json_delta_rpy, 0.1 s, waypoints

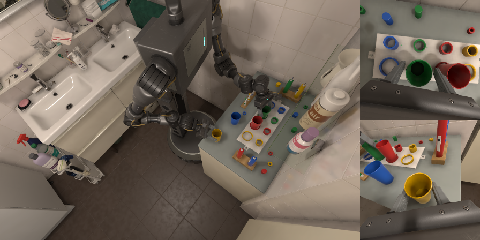R 316 -187 61, 78 20 -59, 25 -97 0, 55. L 526 75 76, 38 -12 -92, -33 -94 -1, 74. Base. Camera 470 -590 1093, -34 34 -88, 87 47 -16

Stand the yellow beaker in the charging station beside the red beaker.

{"right": {"position": {"x": 15.2, "y": 8.8, "z": 8.7}, "rotation": {"roll": 0.0, "pitch": 0.0, "yaw": 0.2}, "grip": 0.47}, "left": {"position": {"x": 0.2, "y": 4.0, "z": 16.8}, "rotation": {"roll": 0.0, "pitch": 0.1, "yaw": 0.0}}, "base": {"forward": -0.2, "left": 0.0, "turn_left": 0.0}}
